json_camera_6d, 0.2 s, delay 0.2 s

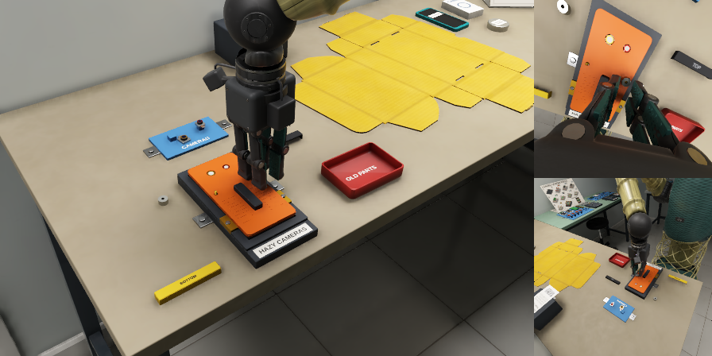R -9 -16 766, -1 77 64, 72 -44 54, 21. Base. Camera 536, 1 -77 -64
{"arm": {"position": [-0.009, -0.016, 0.766], "rotation": [-0.694, -0.466, 0.548, 0.720, -0.442, 0.535], "gripper": 0.021}, "base": [0.000, 0.000, 0.000]}

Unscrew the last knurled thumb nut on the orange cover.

{"arm": {"position": [-0.009, -0.009, 0.772], "rotation": [-0.693, -0.468, 0.549, 0.721, -0.440, 0.535], "gripper": 0.021}, "base": [0.000, 0.000, -0.001]}
